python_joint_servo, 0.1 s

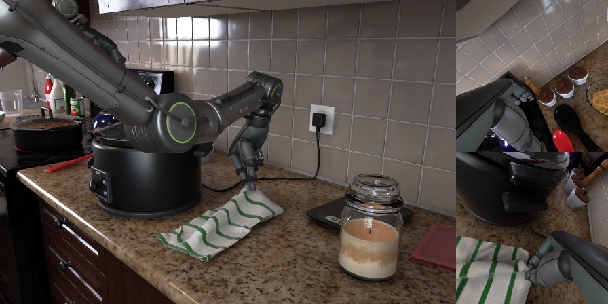R joints 48 6 56 23 -95 -65, 733 -175 57, -8 -37 -93, 19 91 -37, 0, tips 18 47 149, 20 63 150, 8 54 75, -12 51 67, -26 50 61. L joints 34 52 99 48 -91 16, 688 496 307, 0 0 -100, -100 0 0, 114, tips 18 13 147, 25 -124 148, 5 -124 149, -15 -125 145, -33 -123 122. Torso joints 928. Camera 37 -846 403, 66 71 -26, 73 -68 0
right.servo_j([0.833, 0.097, 0.979, 0.406, -1.662, -1.140])
right.gripper.move(0.000)
right.move_thumb(0.018, 0.047, 0.149)
right.move_index(0.020, 0.063, 0.150)
right.move_middle(0.008, 0.054, 0.075)
right.move_ring(-0.012, 0.051, 0.067)
right.move_little(-0.026, 0.050, 0.061)
left.servo_j([0.586, 0.904, 1.722, 0.838, -1.590, 0.277])
left.gripper.move(0.114)
left.move_thumb(0.018, 0.013, 0.147)
left.move_index(0.025, -0.124, 0.148)
left.move_middle(0.005, -0.124, 0.149)
left.move_ring(-0.015, -0.125, 0.145)
left.move_little(-0.033, -0.123, 0.122)
torso.move(0.928)

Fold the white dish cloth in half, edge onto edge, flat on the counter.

right.servo_j([0.832, 0.092, 0.972, 0.396, -1.657, -1.142])
right.move_thumb(0.019, 0.063, 0.143)
right.move_index(0.022, 0.047, 0.144)
right.move_middle(0.008, 0.053, 0.075)
right.move_ring(-0.012, 0.050, 0.067)
right.move_little(-0.025, 0.049, 0.061)
